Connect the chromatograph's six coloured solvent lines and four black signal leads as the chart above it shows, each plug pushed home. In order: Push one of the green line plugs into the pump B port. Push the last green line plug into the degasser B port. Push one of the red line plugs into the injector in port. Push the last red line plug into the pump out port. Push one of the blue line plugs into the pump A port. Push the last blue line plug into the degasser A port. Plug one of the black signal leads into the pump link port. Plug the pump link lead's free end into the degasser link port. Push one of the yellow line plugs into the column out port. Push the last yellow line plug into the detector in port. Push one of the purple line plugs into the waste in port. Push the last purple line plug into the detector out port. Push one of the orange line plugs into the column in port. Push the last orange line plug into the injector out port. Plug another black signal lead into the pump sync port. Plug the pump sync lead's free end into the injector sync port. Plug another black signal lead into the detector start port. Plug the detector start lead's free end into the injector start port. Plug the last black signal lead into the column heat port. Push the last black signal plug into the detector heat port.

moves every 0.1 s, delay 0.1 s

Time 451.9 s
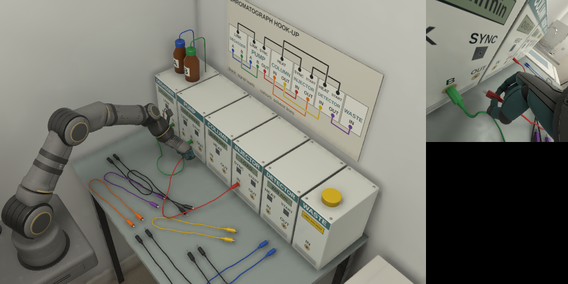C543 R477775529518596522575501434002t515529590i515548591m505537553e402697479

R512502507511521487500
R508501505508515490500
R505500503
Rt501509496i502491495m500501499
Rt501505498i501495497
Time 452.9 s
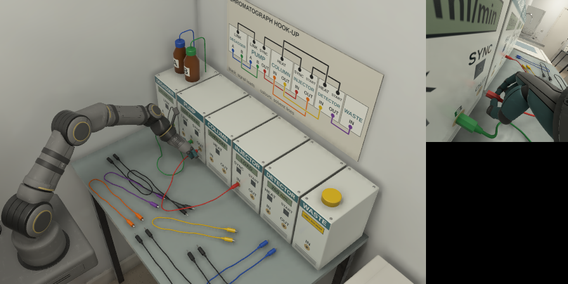C543 R481776531535590527561500420003t516528590i516549592m505538552e401701484

R501502501
R502502502
R503501503
R504500502
R504500502
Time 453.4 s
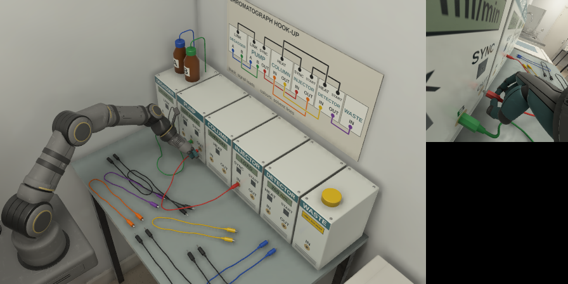C543 R481776532535589528560501420003t516528590i516549592m505538552e401702484

R503500502
R503500502
hold
hold
Rt501506498i501492496
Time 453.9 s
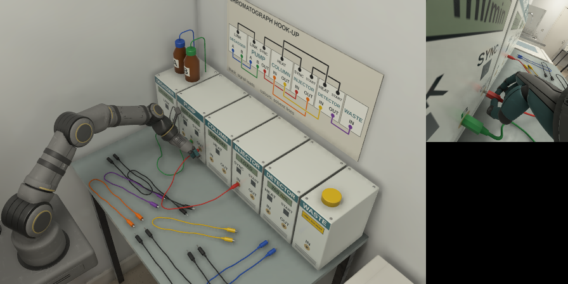C543 R482777533535589527560501420003t515528590i516549592m505538552e402703485

Rt501508497i501491495
Rt502509496i502490494
Rt502511495i502489494
Rt502512494i502488493
Rt502512494i499487492
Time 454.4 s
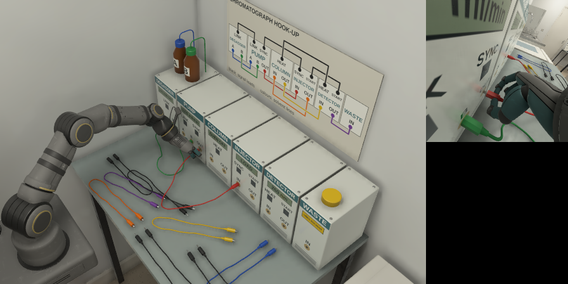C543 R482777533535590527560501420002t515529590i520548592m505538552e402703485

hold
Rt503512494i500487492
hold
R501499501501500498500t503517490i502483488
R500498501503501495500t504518489i503482487
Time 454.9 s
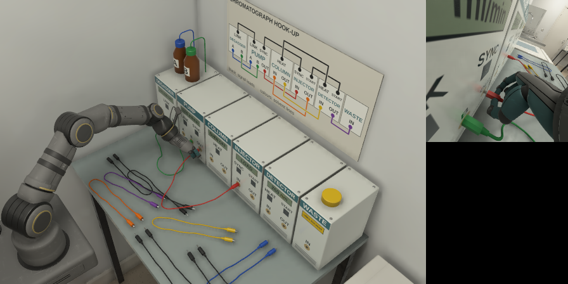C543 R482777533535589528560501420002t515529590i516548591m505538552e402703485

R500498501504501493500t503519489
R500498501505501493500t504519489
R501498501504501494500t503518490i504484489
R501498502
R502498502t503519489i504482488
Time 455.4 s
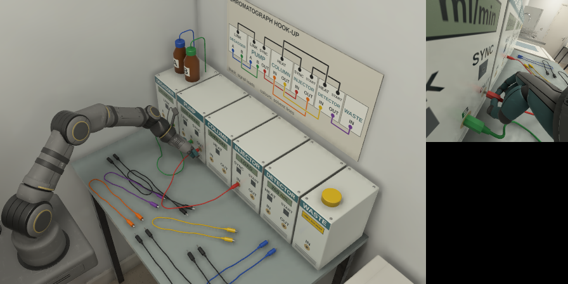C543 R482776534543585531559500420002t515529590i515548591m505538552e399702485

R503499503
R504499504
R505499505
R506499506
R507499506
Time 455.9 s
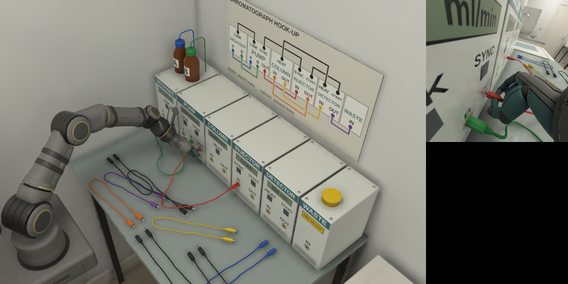C543 R483776534543584531559500419002t514529590i515548592m505538552e400704486

R507499507
R508499507
R507500507
hold
R504499504
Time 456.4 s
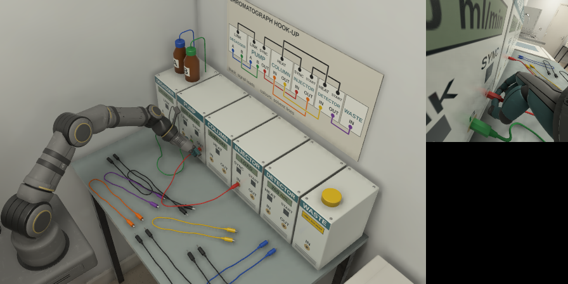C543 R484776535543584531559500419001t513530590i515549592m505538552e401705486

R502499502
R500499500
R499499499
R499499498
hold
Rt503519488i505481486
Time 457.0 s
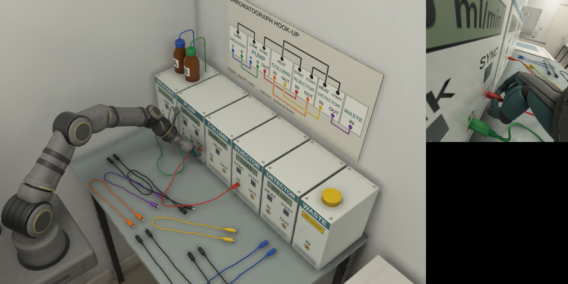C543 R484776535543584532559500419002t515529590i515548592m505538552e400704486

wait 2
R500499500499500502500t501510495i502489494
R500499500498500503500t501500500i500499500
R500499500498500504500t500499500i500501500
R500499500497500504500t500498500
R499499499t500498500i499501499
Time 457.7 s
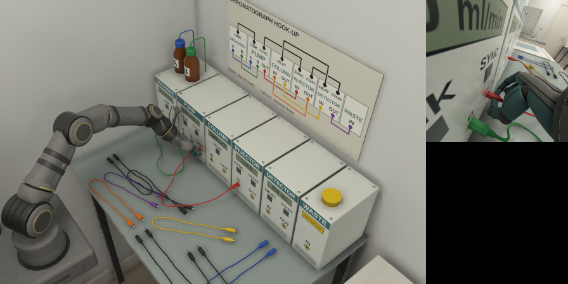C543 R483776535541586530559500419004t514528590i515550593m505538552e401704485

R498497498498500503500t500497500i499502499
R496494496498500503500t500494501i499507499m500499504
R494491495498500503500t500496500i499507499m500499505
R495492495i500504500
Rm500500505
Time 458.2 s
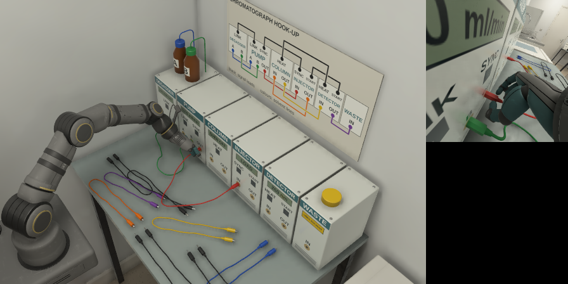C543 R482774534538588528559500419012t514523591i514557592m505537556e401703484

Ri500499500m500500505
hold
Rm500499503
hold
R499499499m500500501
R496498496t500503499i500497499
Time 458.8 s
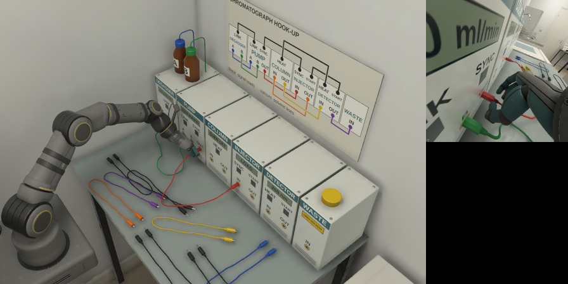C543 R481773533537589527559500419012t514522590i514557592m505536562e401702484

R491497490499500501500t500501500i500499500
R486495480498499502500t500504499i500496499m500500499
R484493468497498504500t500500501i500500501m499500500e486473484
R489491453496498505500
R497492440496498506500i500501500m500500501
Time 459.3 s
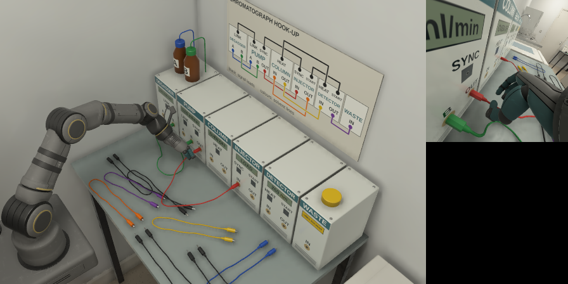C543 R477772525534590526561499420009t514524591i515555592m505537562e398694480

R510493432496499506500t500499500
R521496430496500505500
R530497431497501503500
R536499433497502502500
R540500435499503500500
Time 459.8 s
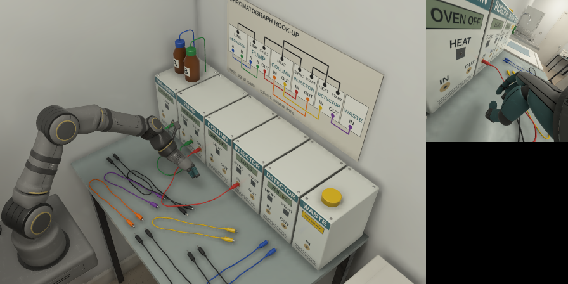C543 R484770500529593521561499421010t514524591i515555591m505537563e399686469

R543501436499503499500e517501487
R545502437500503498500e519504489
R546502439500503497500
R547503439501503497500
R547504439501502496500
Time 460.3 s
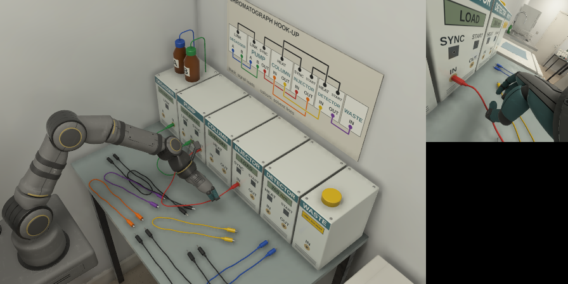C543 R502771476532593520558498418010t514524591i515555591m505537563e407688464

R547505439502502496500
R546507440502502496500
R546511440503502496500
R545515442503501495500e532523480
R539520448504499496500e530524479
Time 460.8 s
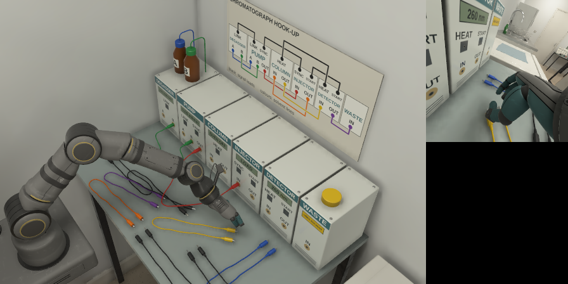C543 R520774454536591522555498417010t514524591i515555591m505537563e419694456

R533523457504497497500
R524524468503495498500
R517523477503494499500
R511519487502495499500
R506513492502496499500
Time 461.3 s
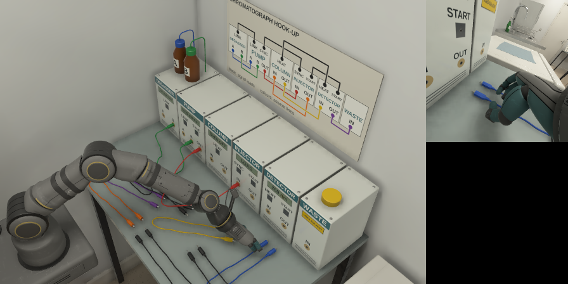C543 R530783442537589528560500420010t514524591i515555591m505537563e428702449

R503508497
hold
hold
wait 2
R503501502
R506503505
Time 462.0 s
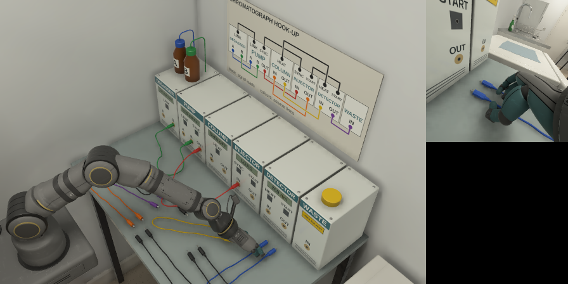C543 R531785441537588529562500421010t514524591i515555591m505537563e429703448

R510506508
R512509509
R512511509
R511510508499501500500
R508509507
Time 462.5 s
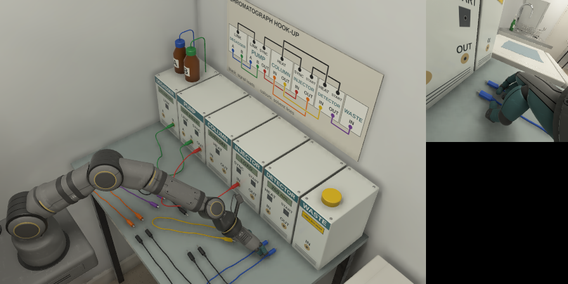C543 R535788444537588529561500421010t514524591i515555591m505537563e432708448

R506507506
R504504503500500500500
hold
hold
hold
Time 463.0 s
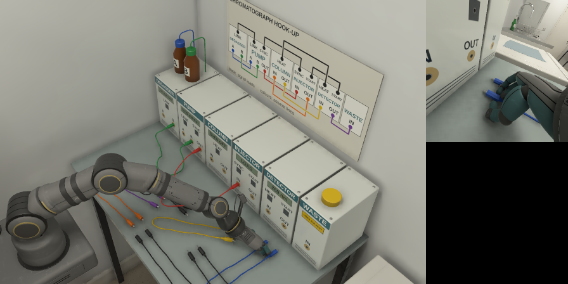C543 R537789445537588528561500421010t515524590i515555591m505537563e433711448

hold
hold
Rt500505500i500495500
hold
hold
Ri501495500
